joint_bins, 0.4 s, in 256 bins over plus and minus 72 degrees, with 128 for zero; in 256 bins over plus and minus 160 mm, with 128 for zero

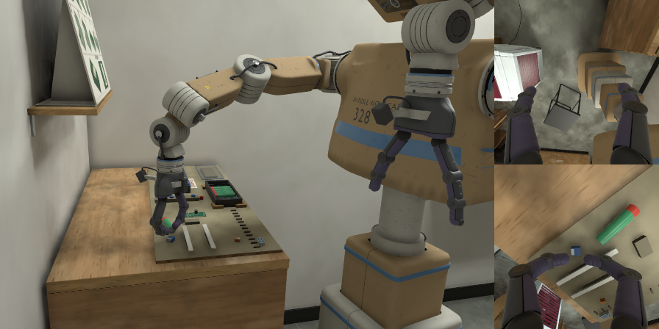R joints 91 -5 -129 32 -67 33 -88, 522 -186 30, 0 0 -100, -75 -66 0, 20, tips 0 -18 130, 0 18 131. L joints 140 40 -112 136 -71 33 -86, 279 255 233, 0 0 -100, 0 -100 0, 126, tips 0 75 146, 0 -74 147. Torso joints 500. Base. Camera 740 640 413, -43 -87 -25, -90 43 4

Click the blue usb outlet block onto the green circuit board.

125 128 125 127 133 130 125 40 128 128 128 128 128 128 128 128 128 128 128 128 128 255 128 128 128 128 128 128 128 128 128 128
